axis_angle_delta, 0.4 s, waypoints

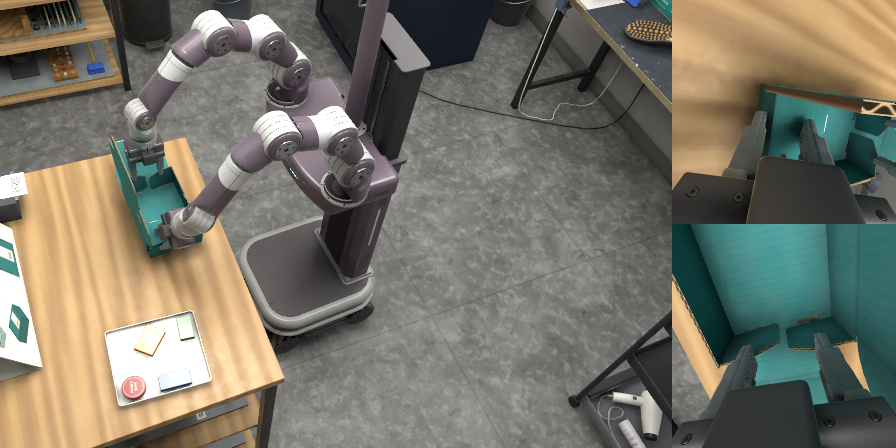R 508 -116 881, 3 0 -100, 100 -1 3, 62. L 538 110 885, 30 -45 -84, -3 -89 46, 37. Base. Camera 768 1115 2400, -36 -47 -81, -88 45 13

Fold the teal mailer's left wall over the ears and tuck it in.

right position: -0.2 0.0 -1.2; rotation: 0.54 0.11 -0.83 0.3; gripper: 6.3
left position: 0.0 -1.3 -0.3; rotation: 1.00 -0.01 0.01 16.9; gripper: 3.1
base: 0.0 0.0 0.0
